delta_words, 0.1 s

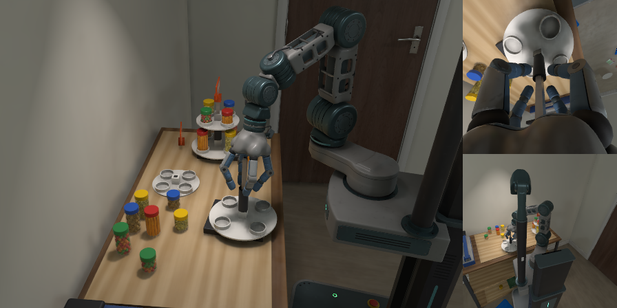R 45 657 936, -13 96 -23, 17 -20 -96, 48, tips 0 -34 157, 33 0 157, 0 33 157, -32 0 157. Base. Camera 806, 1 51 86, 100 -2 0

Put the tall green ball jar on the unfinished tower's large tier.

R up 31 tipaway 0 open 6t500497501i503500501m500504500r495500500 B500500500
